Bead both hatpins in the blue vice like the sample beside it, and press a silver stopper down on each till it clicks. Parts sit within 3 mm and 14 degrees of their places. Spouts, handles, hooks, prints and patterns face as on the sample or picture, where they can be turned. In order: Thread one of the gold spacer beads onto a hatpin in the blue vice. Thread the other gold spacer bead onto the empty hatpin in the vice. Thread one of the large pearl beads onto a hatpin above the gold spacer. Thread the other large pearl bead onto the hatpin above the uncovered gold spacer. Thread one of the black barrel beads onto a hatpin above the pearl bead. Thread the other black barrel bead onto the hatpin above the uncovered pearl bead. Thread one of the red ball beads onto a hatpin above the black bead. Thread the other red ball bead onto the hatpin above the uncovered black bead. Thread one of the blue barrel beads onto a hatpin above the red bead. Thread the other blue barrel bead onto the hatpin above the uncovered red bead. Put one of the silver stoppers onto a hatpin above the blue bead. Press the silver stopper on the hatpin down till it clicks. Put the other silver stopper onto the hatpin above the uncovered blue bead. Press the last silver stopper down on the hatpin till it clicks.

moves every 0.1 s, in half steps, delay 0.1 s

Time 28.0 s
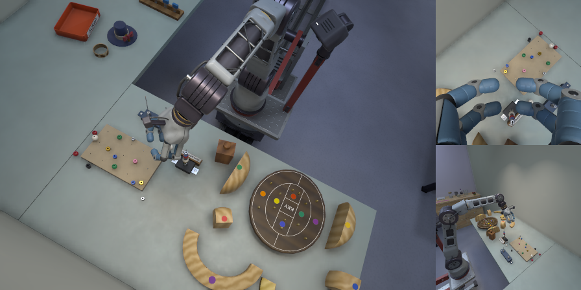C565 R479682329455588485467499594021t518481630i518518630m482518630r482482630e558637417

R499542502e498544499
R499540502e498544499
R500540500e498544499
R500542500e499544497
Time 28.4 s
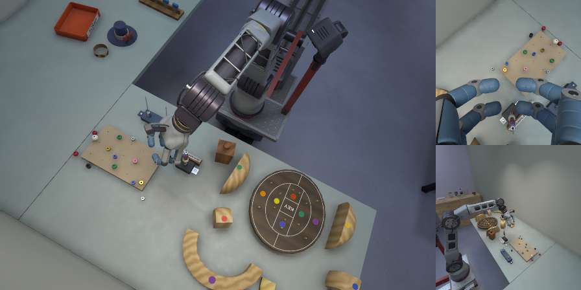C565 R479691329455588485467499594021t518481630i518518630m482518630r482482630e558647418

R500540500e499544497
R500534500e497546497
R501526498e497544497
R499520497e497530497
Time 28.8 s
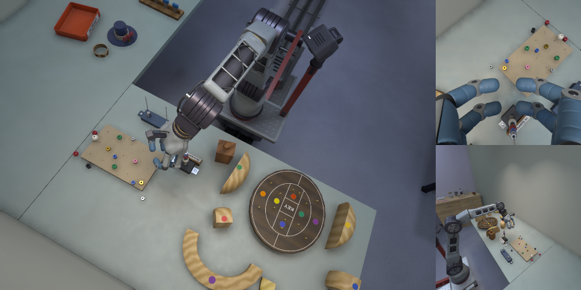C565 R479699329455588485467499594021t518481630i518518630m482518630r482482630e558656417

R498512499e499514497
R500506500
hold
hold
R491512496500504500500
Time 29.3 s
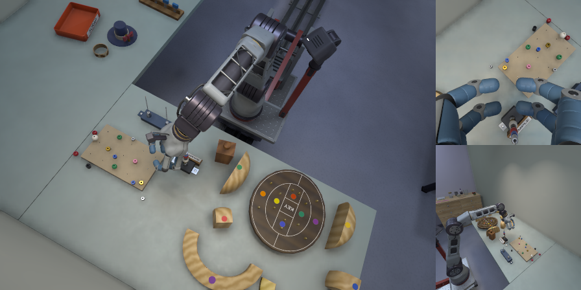C565 R479701329455588485467499594021t518481630i518518630m482518630r482482630e557661417

R480526491501510503500
R465546485501518503500
R454562480499524502500
R445574476498528504500
